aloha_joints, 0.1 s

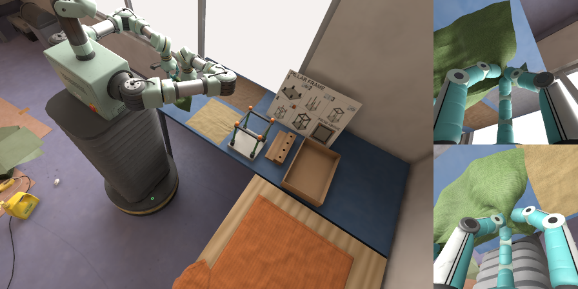R joints 88 42 -98 125 -135 100 24, 430 -168 944, 14 0 -99, -86 -50 -12, 5, tips 0 -3 144, 14 8 144, -10 6 144. L joints 85 11 -93 109 110 -108 43, 429 -22 945, 14 0 -99, 0 100 0, 6, tips 0 6 145, 14 -8 144, -9 -7 144. Torso joints 404. Base. Camera -296 -799 1875, 46 26 -85, 59 -81 7
[1.482, 0.195, -1.626, 1.911, 1.926, -1.886, 0.758, 0.04, 0.000, 0.006, 0.145, 0.014, -0.008, 0.144, -0.009, -0.007, 0.144, 1.543, 0.725, -1.712, 2.182, -2.356, 1.737, 0.419, 0.03, 0.000, -0.003, 0.144, 0.014, 0.008, 0.144, -0.010, 0.006, 0.144, 0.404, 0.000, 0.000, 0.000]

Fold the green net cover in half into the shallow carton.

[1.557, 0.195, -1.617, 1.939, 1.971, -1.899, 0.790, 0.00, 0.000, 0.002, 0.143, 0.013, -0.008, 0.143, -0.006, -0.003, 0.142, 1.607, 0.735, -1.687, 2.211, -2.334, 1.771, 0.416, 0.00, 0.000, -0.001, 0.143, 0.012, 0.007, 0.143, -0.008, 0.004, 0.143, 0.403, 0.000, 0.000, 0.000]
